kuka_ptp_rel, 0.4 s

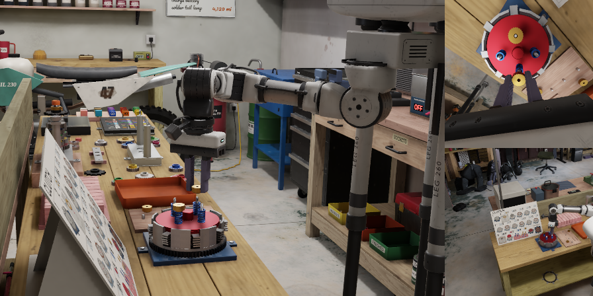R joints 56 93 -82 113 96 -96 -164, 690 9 133, 0 0 -100, 67 -74 0, 23. Torso joints 672. Base. Camera 1221 1221 511, -43 -88 -22, -90 43 2

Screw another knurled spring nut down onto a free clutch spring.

PTP_REL {A1 0.10, A2 -1.17, A3 -1.32, A4 0.35, A5 -1.58, A6 0.76, A7 0.03}
GRIP(0.2)
